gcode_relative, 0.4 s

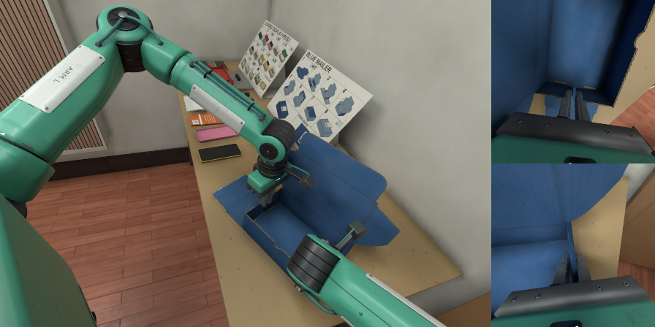R 566 -132 35, 62 -11 -78, -1 -99 14, 16. L 560 91 66, 5 -1 -100, -100 3 -5, 8. Base. Camera 211 -136 573, 54 49 -68, 73 -68 8

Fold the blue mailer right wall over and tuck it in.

T1 G91 G1 X-1.3 Y-2.4 Z-15.9 A-3.4 B0.0 C-0.4 S13.4
T2 G91 G1 X0.0 Y0.0 Z0.0 A0.0 B0.0 C0.0 S13.7
